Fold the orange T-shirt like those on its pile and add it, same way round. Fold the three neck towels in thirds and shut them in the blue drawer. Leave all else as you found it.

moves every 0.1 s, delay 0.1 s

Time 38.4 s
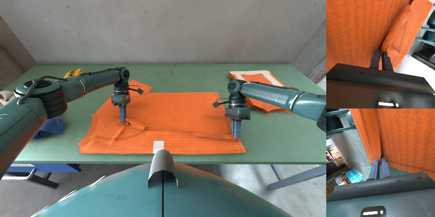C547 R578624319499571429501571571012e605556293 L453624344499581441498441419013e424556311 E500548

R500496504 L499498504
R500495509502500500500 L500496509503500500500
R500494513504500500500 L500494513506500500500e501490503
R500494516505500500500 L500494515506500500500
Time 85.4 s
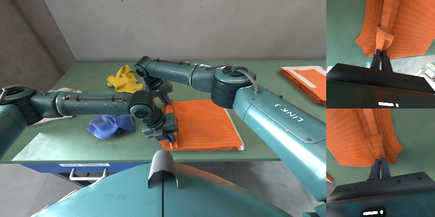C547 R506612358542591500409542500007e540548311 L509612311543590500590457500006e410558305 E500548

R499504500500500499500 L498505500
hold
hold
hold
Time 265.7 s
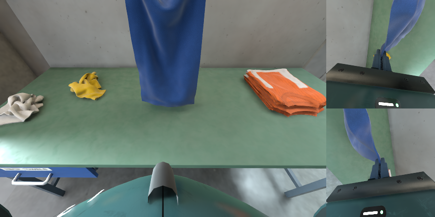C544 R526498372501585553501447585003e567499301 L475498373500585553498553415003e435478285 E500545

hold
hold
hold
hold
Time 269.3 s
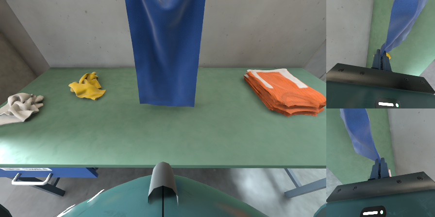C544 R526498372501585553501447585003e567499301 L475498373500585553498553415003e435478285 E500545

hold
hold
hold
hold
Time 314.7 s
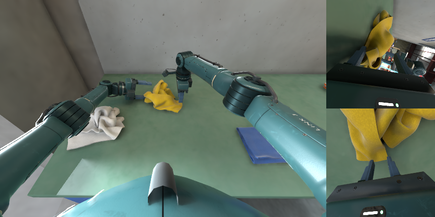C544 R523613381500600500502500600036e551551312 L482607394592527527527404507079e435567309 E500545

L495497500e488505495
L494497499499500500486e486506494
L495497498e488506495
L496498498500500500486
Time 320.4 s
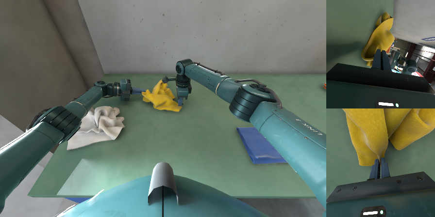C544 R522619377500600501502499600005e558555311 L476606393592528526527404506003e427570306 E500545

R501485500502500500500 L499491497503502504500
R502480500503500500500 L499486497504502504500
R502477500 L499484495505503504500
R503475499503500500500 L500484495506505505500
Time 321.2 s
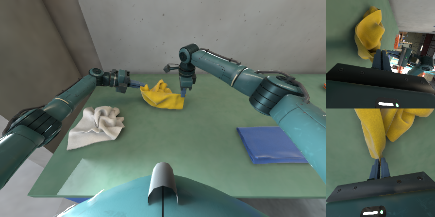C544 R525600377500599511502489599005e570549311 L476593389590539521543411484003e414568303 E500545

R506477497504500500500 L501483492508507506500
R505480497503500500500e512489499 L501485493506506505500
R504483498503500500500 L501487494505504504500
R503488499 L501490495504503503500
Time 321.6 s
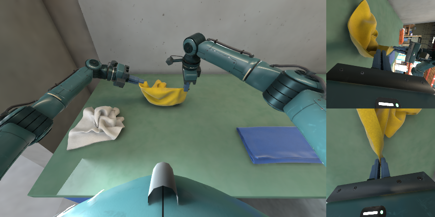C544 R527591375500599516502484599005e576545310 L476586385588544517547417472003e410565303 E500545

R502491499501500500500 L501493497503502502500
L500496499502501501500
hold
L500500500
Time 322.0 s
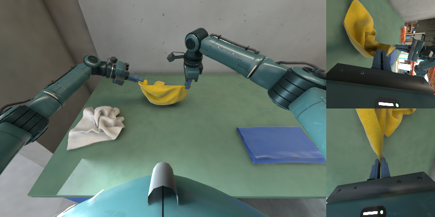C544 R528589375500599517502483599005e577544310 L477584384588545517548418468003e409565302 E500545

hold
R500500500
R501498500 L500498500499499501500
R501494500501500500500 L500495499498497501500e493495498
R502489500502500500500 L501490498497494501500e488494496
R502485500503500500500 L502487497496492501500e486493495
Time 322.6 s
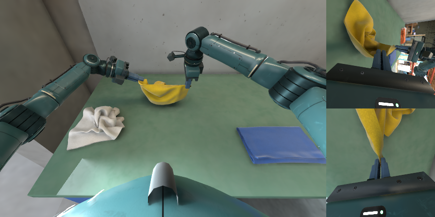C544 R528588375500598518502482598005e577543310 L477583384586546519550418472003e408564302 E500545

R503480500504500500500 L502482497494489502500
R503476500505500500500 L502478497492487502500
R503473500505500500500 L502475496491486502500
R504471500504500500500 L502474495491486502500
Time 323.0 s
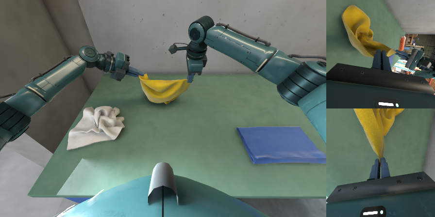C544 R530577375501597525502475597005e581539309 L478573382580552530556418492003e400558300 E500545

R504471499504500500500 L503473495491486502500
R504471500505500500500 L503473496491486503500
R504470500505500500500 L503471496491485503500
R504469499504500500500 L503471495491485502500
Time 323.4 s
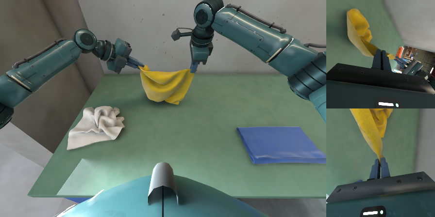C544 R531566375501595531501469595005e583535308 L479563381572558538559420512003e398551300 E500545

R504468499504500500500e505483496 L503470495491485502500
R504467499505500500500 L503470495491486502500
R505467499505500500500 L504469495492486501500e506472504
R505466499504500500500 L504468495493485501500
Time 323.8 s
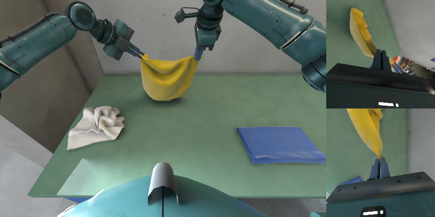C544 R533552374501593537501463593005e584528307 L480550378561566544556425535003e398540301 E500545

R505466498504500500500 L504466494493484500500
R505466498505500500500 L504467494494484499500
R505465497505500500500 L504467495494485499500
R505464496504500500500 L504466494494485499500
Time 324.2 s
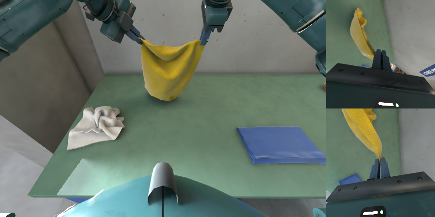C544 R535535373501590544501456590005e585520305 L482534376549571551544430556003e403526303 E500545

R505464496504500500500 L504465494494485499500
R504465496504500500500 L504466495495486499500e516471501
R505465496504500500500 L504466495495486499500
R505465496504500500500 L504466494495486499500
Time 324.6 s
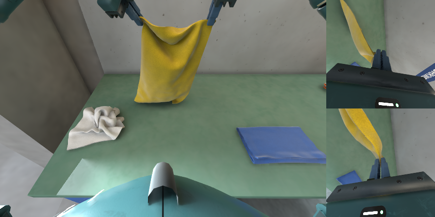C544 R537522371501588548501452588005e585515304 L483521373539574554532434568003e408518304 E500545

R505465496504500500500 L504466494495487499500
R505465495504500500500e497480492 L504465494495487500500
R505469495504500500500 L503470495495488500500
R504474496503500500500 L503475496496490499500
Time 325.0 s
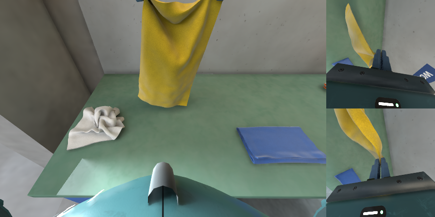C544 R540506369501585553502447585005e583507301 L485506370529578555517439577003e417506303 E500545

R502480498502500500500 L502480498498493499500
R501485498502500500500 L502486498499495500500
R501491499 L501492499499497500500
hold
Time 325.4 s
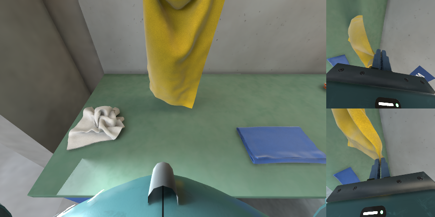C544 R541498368501583556501444583005e582502299 L486498369524580555508442581003e425499302 E500545

hold
L500500500
hold
hold
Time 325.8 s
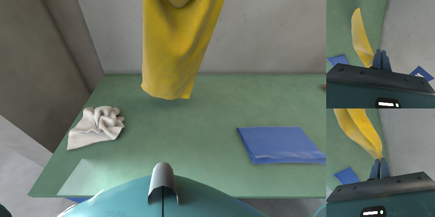C544 R541498368501583556501444583005e582502299 L486498369524580555508442581003e425499302 E500545

hold
hold
hold
hold
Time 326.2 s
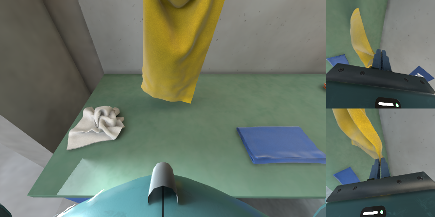C544 R541498368501583556501444583005e582502299 L486498369524580555508442581003e425499302 E500545

hold
hold
hold
hold
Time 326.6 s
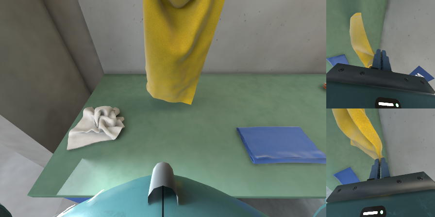C544 R541498368501583556501444583005e582502299 L486498369524580555508442581003e425499302 E500545

hold
hold
hold
hold
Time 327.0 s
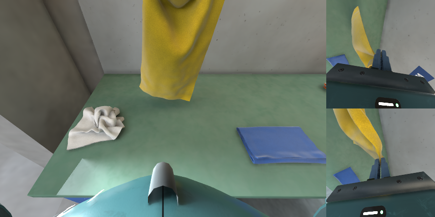C544 R541498368501583556501444583005e582502299 L486498369524580555508442581003e425499302 E500545

hold
hold
hold
hold
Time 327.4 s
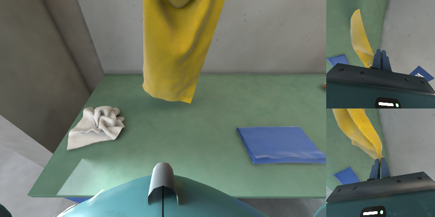C544 R541498368501583556501444583005e582502299 L486498369524580555508442581003e425499302 E500545

hold
hold
hold
hold
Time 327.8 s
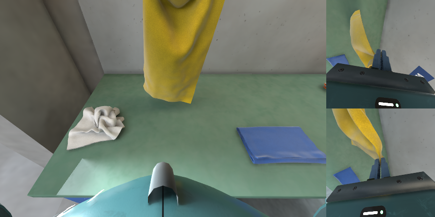C544 R541498368501583556501444583005e582502299 L486498369524580555508442581003e425499302 E500545

hold
hold
hold
hold
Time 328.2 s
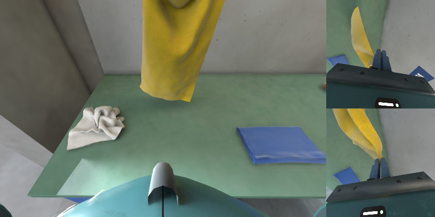C544 R541498368501583556501444583005e582502299 L486498369524580555508442581003e425499302 E500545

hold
hold
hold
hold
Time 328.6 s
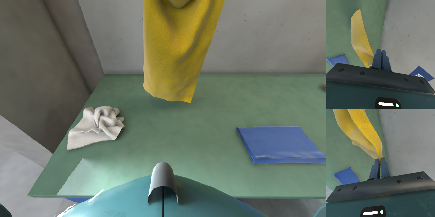C544 R541498368501583556501444583005e582502299 L486498369524580555508442581003e425499302 E500545

hold
hold
hold
hold
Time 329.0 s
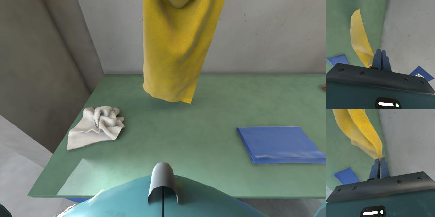C544 R541498368501583556501444583005e582502299 L486498369524580555508442581003e425499302 E500545

hold
hold
hold
hold
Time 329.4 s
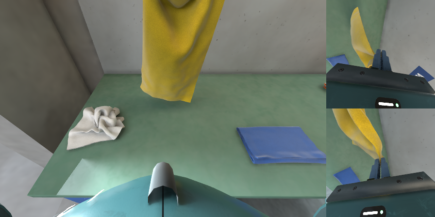C544 R541498368501583556501444583005e582502299 L486498369524580555508442581003e425499302 E500545

hold
hold
hold
hold
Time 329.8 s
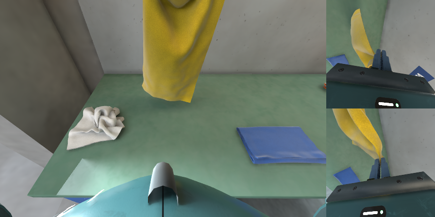C544 R541498368501583556501444583005e582502299 L486498369524580555508442581003e425499302 E500545

hold
hold
R502501500 L499503500
R504501501 L497507500
R505503501 L496512500
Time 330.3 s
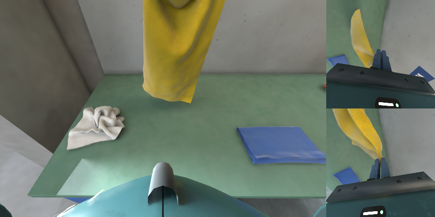C544 R541498368501583556501444583005e582502299 L486499369524580555509442581003e425499302 E500545

R504504500 L497515500e489506500
R503506500 L498520500499499499500
R502508500 L498523500
R502512499499500500500 L498525499498500500500
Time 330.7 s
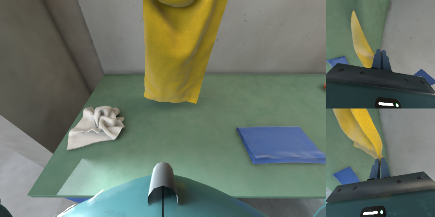C544 R543501368501583556501444583005e585504299 L484507369524580555507442581003e419504303 E500545

R501514497498500500500e508503498 L499525497
R500516495497500500500e510500495 L500525494498500500500
R500518492497500500500e512503496 L500525492497500500500
R500519491498500500500 L501523491497501500500
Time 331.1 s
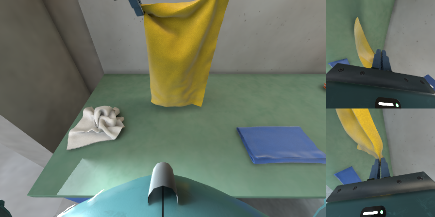C544 R543508366501585553501447585005e589505298 L484518367524582552508445583003e414509304 E500545

R500521491498500500500 L501523490497501500500
R500520489496500500500e511506497 L500523488496500500500
R500520487495500500500e512502494 L499522486495500500500
R500519485496500500500e511504495 L500521485495500500500
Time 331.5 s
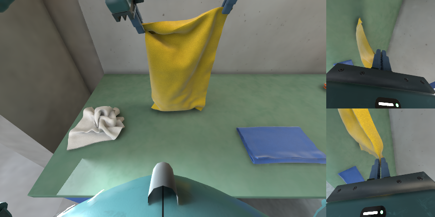C544 R543517361501587549501451587005e594509296 L484528362524584548509449585003e410514304 E500545

R500519483496500500500e511507496 L500521483496500500500
R500518482496500500500e510506496 L500519482496501500500
R500518482496500500500e511503494 L500518482496501500500
R500518482496500500500e511500492 L500517481496500500500
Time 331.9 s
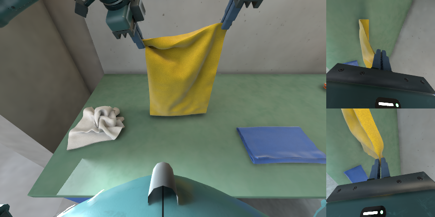C544 R543525354501590544502456590005e599511294 L484537354524587543509453588003e406517303 E500545

R500517481496500500500e510501493 L500517481496500500500
R500517481496500500500e510505495 L500517481496501500500
R500517481496500500500e509506496 L500517480496501500500
R500517481496500500500 L500517481496500500500
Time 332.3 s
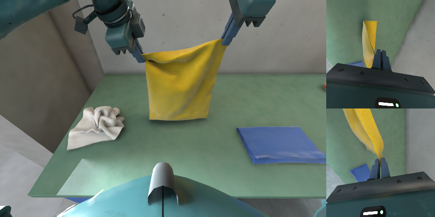C544 R543532346501592540502460592005e602512292 L484543347524589539510457590003e404520302 E500545

R500518481496500500500 L500517481496500500500
R500517482497499500500 L500516481496501500500
R500517481497500500500 L500517481496501500500e495503497
R499517481496500500500 L500518481496500500500
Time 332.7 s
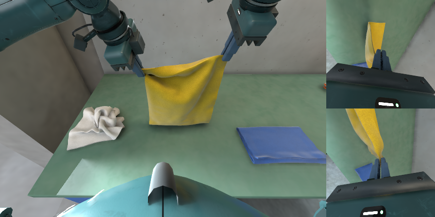C544 R543540337501594535501465594005e607516289 L484552338524591534511463592003e400523301 E500545

R499517482495500500500 L500517481496500500500
R500517482496500500500 L500518481496501500500
R500518481496500500500 L500518481496501500500
R500518481496500500500 L500518481496500500500
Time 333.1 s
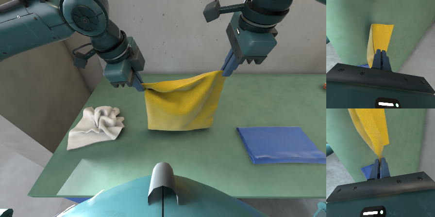C544 R543548328501595530501470595005e609519288 L484559329525592529511468594003e398526300 E500545

R500517481496500500500 L500517481495500500500
R500518481496500500500 L500517481496501500500
R500517482496500500500 L500517481496501500500
R500517482496500500500e506503495 L500517481496500500500
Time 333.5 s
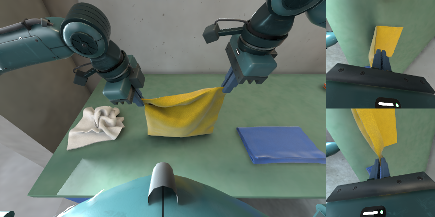C544 R543555320501597524501476597005e612522287 L484567321525594524512473596003e396529299 E500545

R500517481496500500500 L500517482496500500500
R500515483497500500500 L500515484496501500500
R499513486497500500500 L502513484497502500500e498481495
R499512487497500500500 L502512484497502500500e501448488
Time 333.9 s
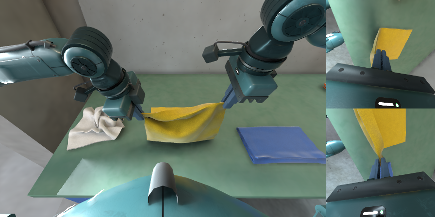C544 R542562313501598520501480598005e614524285 L484574313525595518513478597003e395528299 E500545

R500512487497500500500 L500511486497501500500e506426480
R501511487497500501500 L499511488497500500500e513432479
R500511487497500501500 L499511488497499500500e518445482
R500513485497500500500 L499513484497500500500e525450483
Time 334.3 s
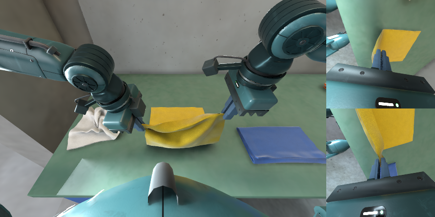C544 R542567307500599516502484599005e615526284 L484579308525596515513481597003e400500291 E500545

R500516482497500500500 L499515481497500500500e532453483
R500517481497500500500 L500516480496500500500e537459485
R500517481497500500500 L500516481496501500500e539466487
R500514484497500500500 L499514484497501500500e535475490
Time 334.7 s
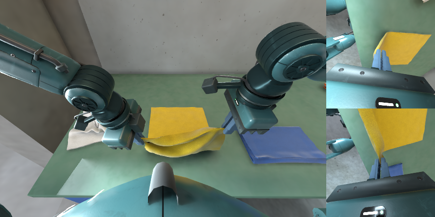C544 R542573300500599512502488599005e616528283 L484585301525596511513485598003e411485285 E500545

R500511487497500500500 L499511486498500500500e529483493
R499508490 L500508489498500500500e522490496
R500506493499500500500 L500506493498500500500e516494498
R500503497 L500504496e507498499
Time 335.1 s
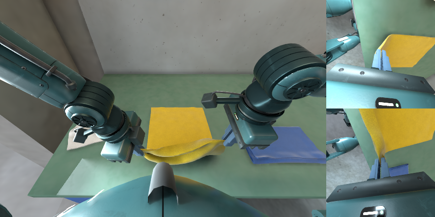C544 R542578294500600509502491600005e617530283 L483589295525597509514488598003e425477281 E500545

R500501499 Le501500500
hold
hold
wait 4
R500503500499500500500 L500503500499500500500
